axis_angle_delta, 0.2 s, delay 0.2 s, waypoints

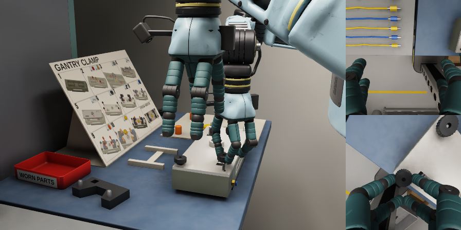R 314 135 96, 0 0 -100, 65 -76 0, 20, tips 18 -18 130, 19 19 131, -19 6 126, -19 -7 126. L 329 366 238, 0 0 -100, 0 -100 0, 112, tips 19 66 131, 19 -66 131, -19 -66 131, -19 66 131. Base. Camera 200 834 370, 32 -91 -26, -94 -33 0

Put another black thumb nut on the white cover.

right position: 0.0 -0.2 0.0; rotation: -0.14 0.16 -0.98 0.8; gripper: 0.6; thumb: 0.0 1.1 -0.4; index: 0.0 -2.0 -0.9; middle: 0.0 -0.4 -0.2; ring: 0.0 0.4 -0.2
left position: 0.0 0.0 0.0; rotation: 0.84 -0.54 0.10 0.1
base: 0.0 0.0 0.0
